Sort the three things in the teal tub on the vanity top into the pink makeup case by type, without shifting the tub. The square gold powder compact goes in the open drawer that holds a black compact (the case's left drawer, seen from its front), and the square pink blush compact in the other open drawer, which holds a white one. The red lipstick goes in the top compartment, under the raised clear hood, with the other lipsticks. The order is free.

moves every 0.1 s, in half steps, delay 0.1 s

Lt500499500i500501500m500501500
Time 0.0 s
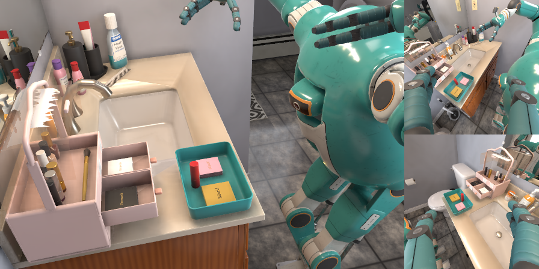C536 R502581490467548419406492533126t500425646i512574647m488574647e552578601 L559559405434545560573517567126t500575645i512426647m488426647e597594326

L494510499504500498500t500497501i500503501m500503501
L481524496510500494500t500489504i500508503m500508503
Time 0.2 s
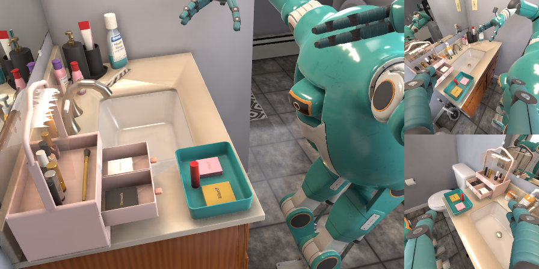C536 R502581490467548419406492533126t500425646i512574647m488574647e552578601 L559559405434545560573517567126t500575646i512427647m488427647e597594326

L473534494516500493500t500497501i500502501m500502501
L469540494517500494500t500488504i500510503m500510503
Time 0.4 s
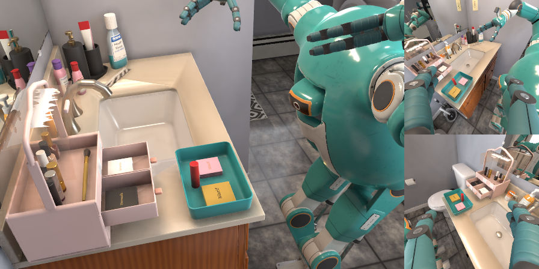C536 R502581490467548419406492533126t500425646i512574647m488574647e552578601 L557563404435543563573512567122t500569648i512430648m488430648e596598326

L467542493518500492500t500502497i500500498m500500498
L469542494517502491500t500501497i500501498m500501498
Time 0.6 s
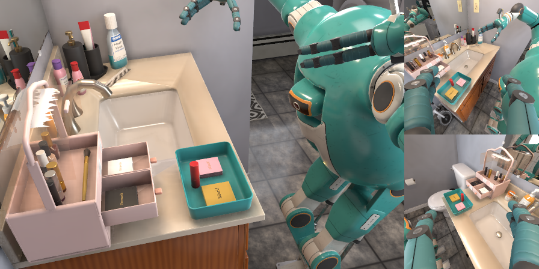C536 R502581490467548419406492533126t500425646i512574647m488574647e552578601 L553567404436541566573505568115t500566649i512434649m488434649e594605327

L469542494517500491500t500503497
L469542494517500491500t500498499i500502499m500502499
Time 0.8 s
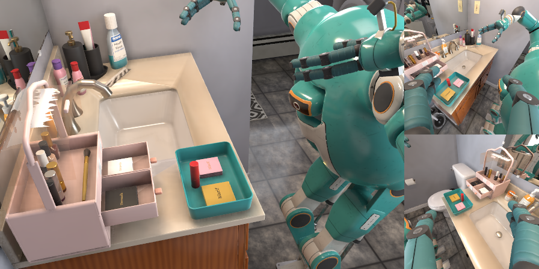C536 R502581490467548419406492533126t500425646i512574647m488574647e552578601 L550572403438538569574498567117t500568646i512433647m488433647e593613328

L469542494516500493500t500496500i500504500m500504500
L468542495516500493500t500495500i500504500m500504500
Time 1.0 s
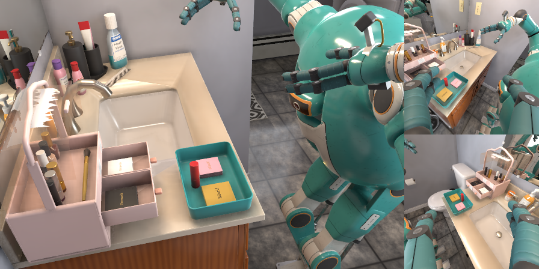C536 R502581490467548419406492533126t500425646i512574647m488574647e552578601 L547576403440536571574491567115t500566646i512434647m488434647e593620329

L468542495513500494500i500504500m500504500
L468542495510498494500t500497500i500504500m500504500e512552523
